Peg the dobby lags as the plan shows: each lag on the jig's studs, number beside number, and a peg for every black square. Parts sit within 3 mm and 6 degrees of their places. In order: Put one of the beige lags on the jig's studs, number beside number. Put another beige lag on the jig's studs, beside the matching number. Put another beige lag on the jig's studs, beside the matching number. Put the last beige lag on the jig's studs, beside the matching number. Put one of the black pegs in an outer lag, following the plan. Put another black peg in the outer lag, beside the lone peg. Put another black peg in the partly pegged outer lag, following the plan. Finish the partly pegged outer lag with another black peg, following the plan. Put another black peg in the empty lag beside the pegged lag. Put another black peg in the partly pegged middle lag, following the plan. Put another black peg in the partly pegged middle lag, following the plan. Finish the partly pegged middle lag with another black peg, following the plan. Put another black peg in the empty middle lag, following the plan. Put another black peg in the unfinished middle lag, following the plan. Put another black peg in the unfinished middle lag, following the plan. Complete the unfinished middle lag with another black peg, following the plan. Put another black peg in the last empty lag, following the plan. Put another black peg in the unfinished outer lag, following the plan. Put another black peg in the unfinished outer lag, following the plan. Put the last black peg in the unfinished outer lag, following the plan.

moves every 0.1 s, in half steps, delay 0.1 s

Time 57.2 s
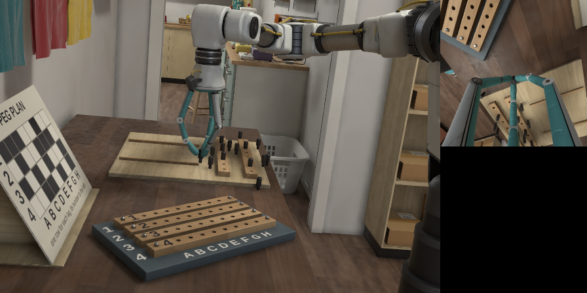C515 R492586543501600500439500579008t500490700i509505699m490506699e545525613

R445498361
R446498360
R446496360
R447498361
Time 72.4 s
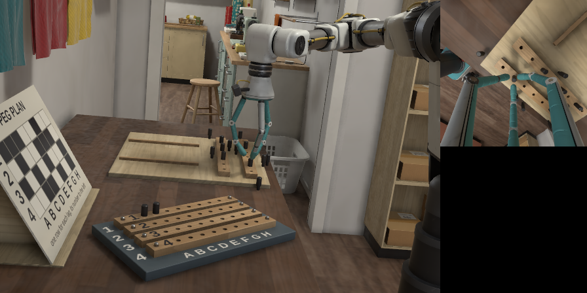C515 R527598586500600500474500597021t500483700i514508700m485508700e596517645

hold
R503504497500500500500
hold
R503498497
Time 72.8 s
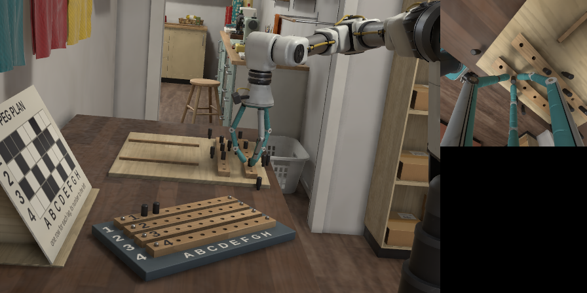C515 R527601586500600500474500597021t500483700i514508700m485508700e597518645

hold
Rt500503500i497498500m503499500
Rt500505500i495497500m505498500
Rt500505500i495497500
Rt500505500i495497500m504497500
Rt500505500i495497500m505497500
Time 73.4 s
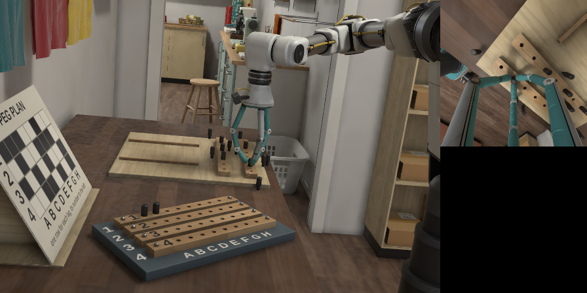C515 R527601586500600500474500597010t500488700i510506700m490506700e597518645

Rt500502499i496498498m503498499
Rt500506497i491495496m508495496
Rt500507497i490494495m509494495
R503496497i491495496m509495496
R503482497
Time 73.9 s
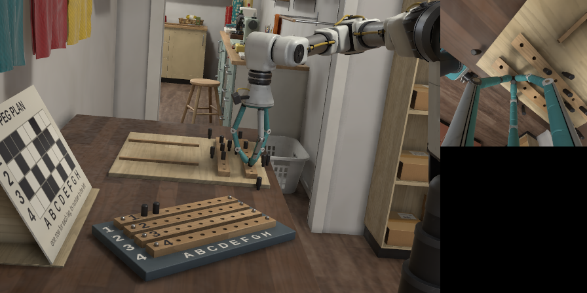C515 R527601586500600500474500597008t500489699i508505700m490506699e597518645

R503466497
R499442492
R493426484e492482501
R481426460e464490493
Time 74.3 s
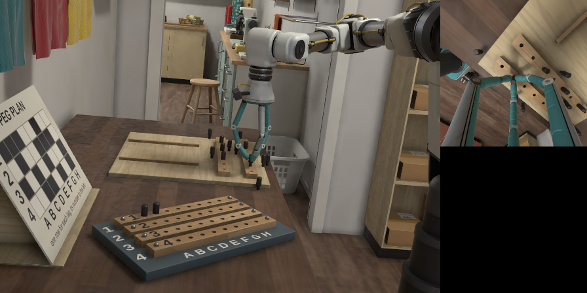C515 R527596586500600500474500597008t500489699i508505699m490506699e596516645

R468438433e427500480
R454460406e397518467
R442478386
R436490375
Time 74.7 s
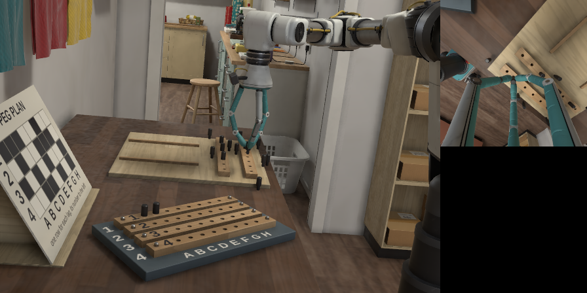C515 R522587576500600500474500597008t500489699i508505699m490506699e582518641

R434494368
R432496366
R434496365
R434498368
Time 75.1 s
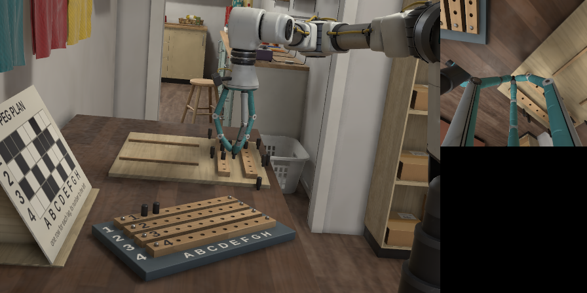C515 R511586556500600500474500597008t500489699i508505699m490506699e561524628

R435498366
R434498368e399512396
R434496365e406506391
R432496366
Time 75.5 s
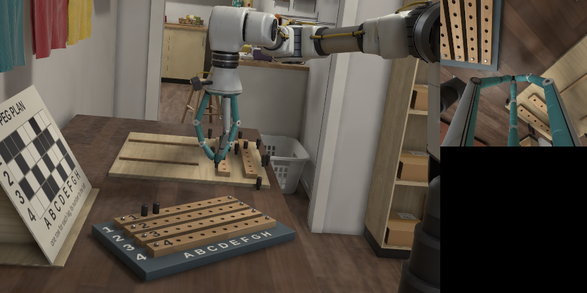C515 R501587535501600500474500597008t500489699i508505699m490506699e544526611

R435498366
R434498368
R435498369
R437500373i492494497
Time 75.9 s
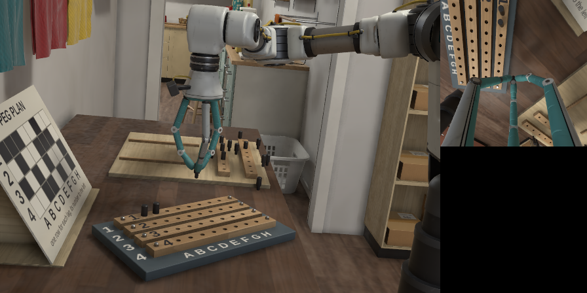C515 R491587515501600500474500597008t500489699i508505699m490506699e532527592

R444506384
R457516411e469500413
R472526440
R486526467
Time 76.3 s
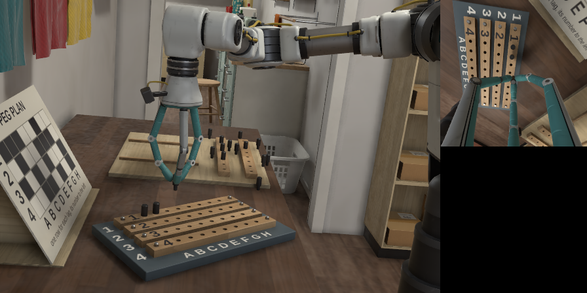C515 R482588498501600500474500597008t500489699i509505700m491506699e526527576

R495524485
R500516494
R501510498
R501504498
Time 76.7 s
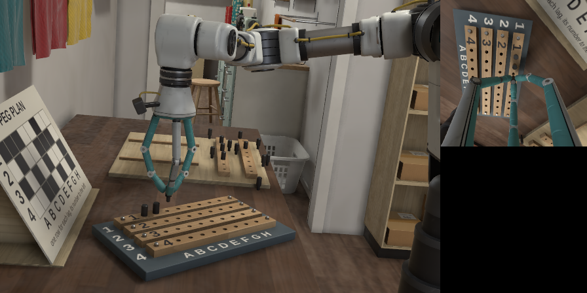C515 R481592495500600500474500597008t500489699i509505700m491506699e526528575

hold
hold
hold
R503504497
R503510497
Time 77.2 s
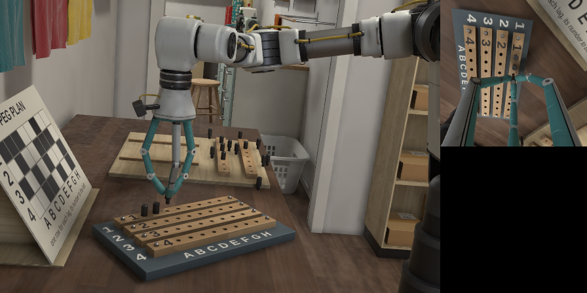C515 R481593495500600500474500597008t500489699i509505700m491506699e526529575

R501514498
R501516498
R501518498
R501522498
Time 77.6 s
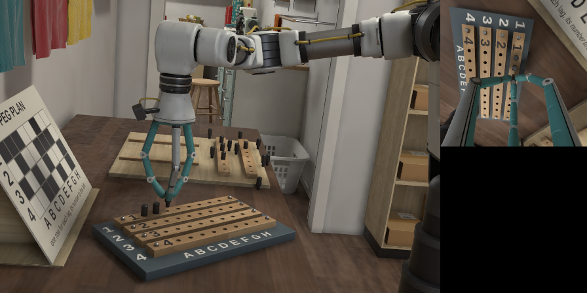C515 R481595495500600500474500597008t500489699i509505700m491506699e526530575

R503522497
R503522497t500505498i494496497m507496497
R503516497t500502499i498499499m502499499
Rt500499500i501500500m499500500
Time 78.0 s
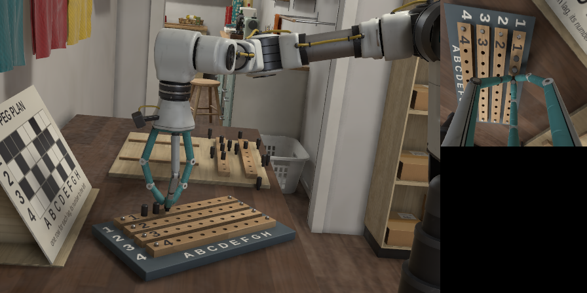C515 R481599495500600500474500597009t500489699i509505700m490506699e527532574

R501502498t500499500i501501500m499501500
Rt500498500i502501500m498501500
Rt500497500i502501500m498501500
Rt500496500i503502500m497502500
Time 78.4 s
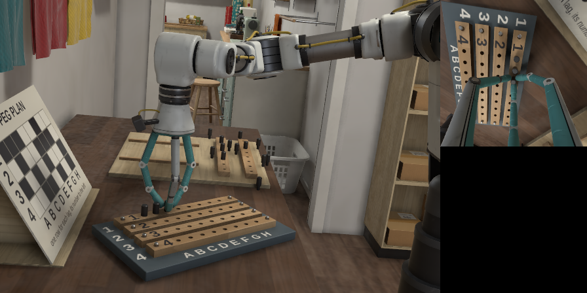C515 R481599495500600500474500597014t500486699i511506700m488507699e527532574

Ri504502500
Rm498501500
hold
hold
hold
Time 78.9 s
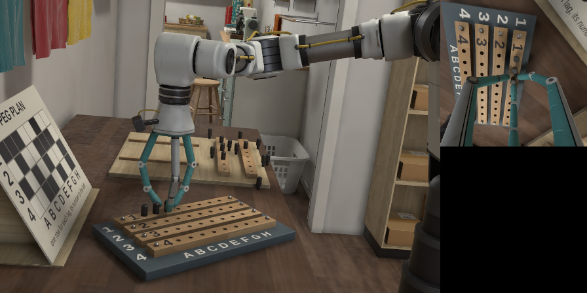C515 R481599495500600500474500597021t500483699i515508700m485509699e527532574

R501482498
R503466500
R505454510
R511454525
R519462555e512480557
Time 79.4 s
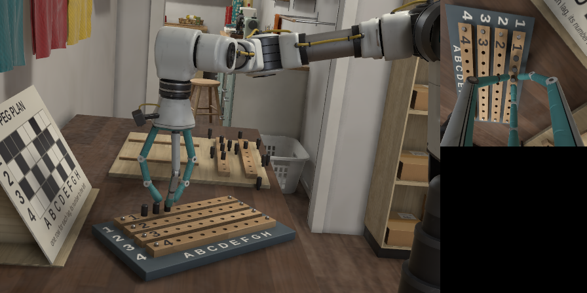C515 R481595496500600500474500597021t500483699i515508700m485509699e527530576

R528474584
R536484612
R542492627
R544496637
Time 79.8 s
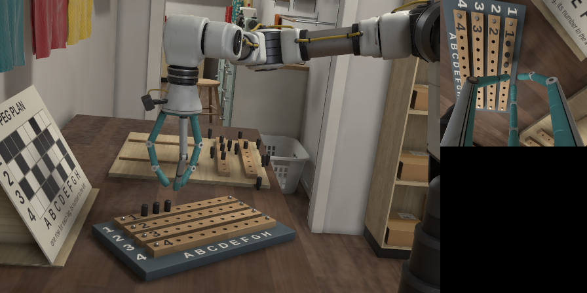C515 R484591509500600500474500597021t500483699i515508700m485509699e532528591

R544498640e572492622
R544498640
R545498638
R545498638
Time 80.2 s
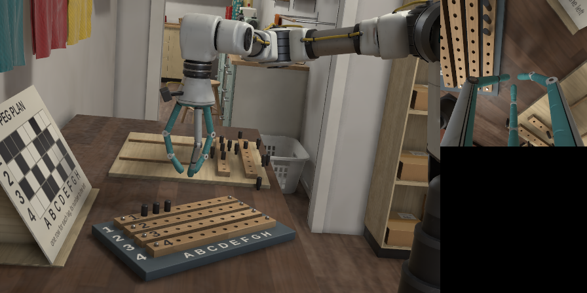C515 R490591531499600499474500597021t500483699i515508700m485509699e543527610

R545498638
R544496640
R544496640
R544496640
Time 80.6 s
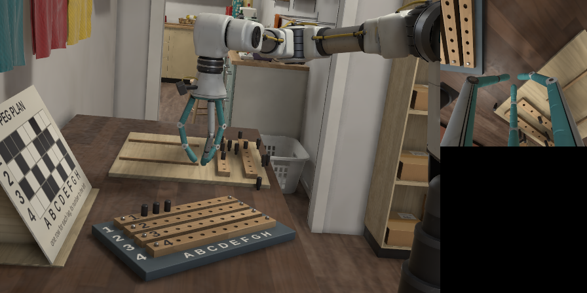C515 R497591553500600499474501597021t500483699i515508700m485509699e558525625

R544498640e608470576
R547498639e609464569
R545498638
R543504631
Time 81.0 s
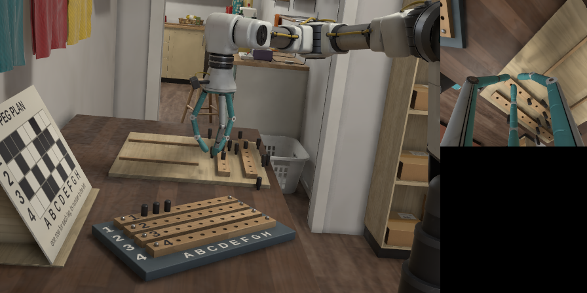C515 R503591575500600500474500596021t500483699i515508700m485509699e575521637

R540512620
R530528591
R521542562
R513548532
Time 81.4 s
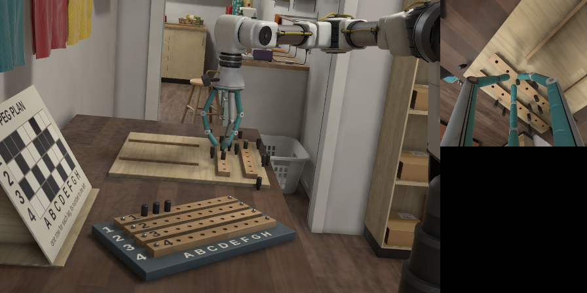C515 R508594593500600499474501596021t500483699i515508700m485509699e587518642

R504544514
R503528503
R501514498
hold
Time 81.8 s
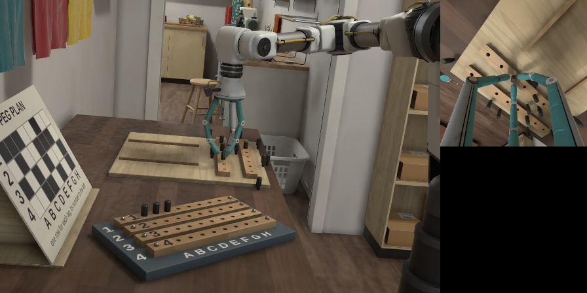C515 R509600596500600500474500597021t500483699i515508700m485509699e588519643

hold
hold
hold
Rt500504500i495497500m504497500
R503498497
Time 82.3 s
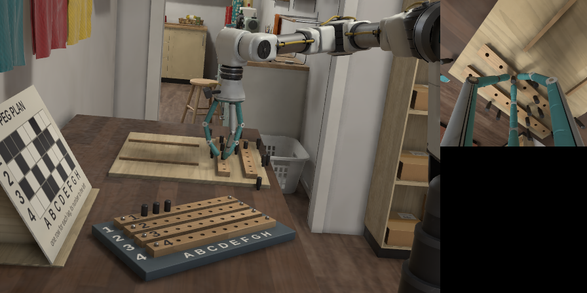C515 R509601596500600500474500597019t500484699i514508700m486508699e588519643

Rt500504500m504497500
Rt500504500i495497500m504498500
Rt500504500i495497500m505498500
Rt500501500i498499499m502499499
Rt500504498i493496496m507496497
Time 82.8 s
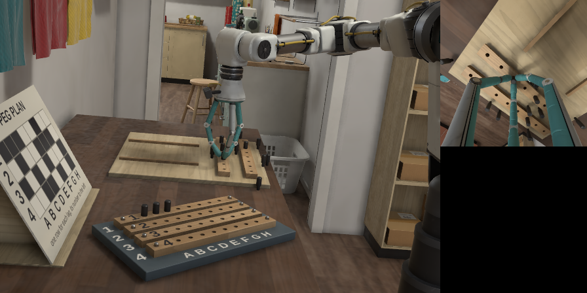C515 R509601596500600500474500597010t500488700i510505701m490506700e588519643

Rt500506497i490495495m509494495
R503490497i491495496m509495496
R503476497
R502454494
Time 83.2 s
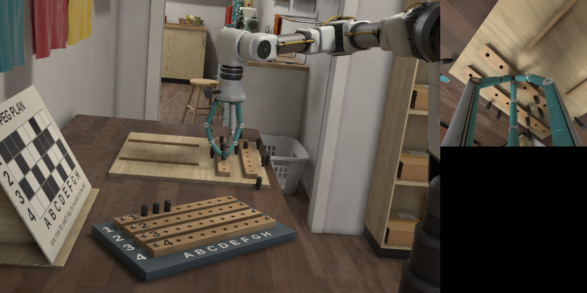C515 R509600596500600500474500597008t500489699i509505699m491505699e588519643

R501432490m508495497
R496424471
R491428443500498500500
R487448410501496498500
